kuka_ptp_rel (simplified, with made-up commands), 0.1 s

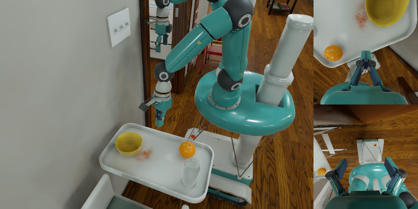R joints -43 38 76 -15 80 47, 433 75 997, 0 0 -100, 0 -100 0, 96. L joints 40 2 125 -31 39 44, 296 464 843, 2 10 -99, 88 -47 -3, 0. Torso joints 443. Camera 94 1013 1415, 28 -72 -63, -93 -37 0

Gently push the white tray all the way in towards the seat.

L: PTP_REL {A1 0.48, A2 0.53, A3 1.90, A4 -2.63, A5 -2.36, A6 6.85}
